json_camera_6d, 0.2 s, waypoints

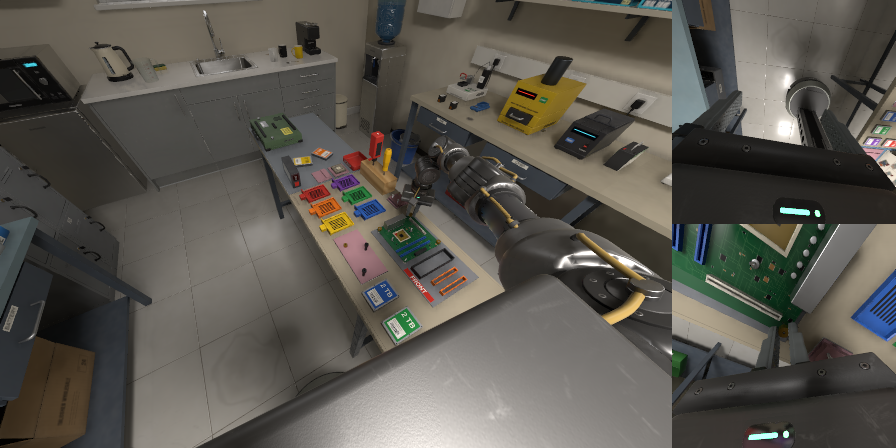R 304 -45 907, 0 65 76, -95 -24 20, 14. L -549 52 304, 0 64 77, 92 -30 25, 110. Base. Camera 704, 0 -64 -77
{"right": {"position": [0.304, -0.045, 0.907], "rotation": [-0.312, 0.725, -0.614, -0.950, -0.238, 0.202], "gripper": 0.014}, "left": {"position": [-0.549, 0.052, 0.304], "rotation": [-0.387, -0.706, 0.593, 0.922, -0.297, 0.248], "gripper": 0.110}, "base": [0.000, 0.000, 0.000]}

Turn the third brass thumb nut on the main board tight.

{"right": {"position": [0.304, -0.045, 0.907], "rotation": [-0.714, 0.533, -0.453, -0.700, -0.547, 0.460], "gripper": 0.010}, "left": {"position": [-0.550, 0.053, 0.304], "rotation": [-0.387, -0.706, 0.593, 0.922, -0.297, 0.248], "gripper": 0.110}, "base": [0.000, 0.000, 0.000]}
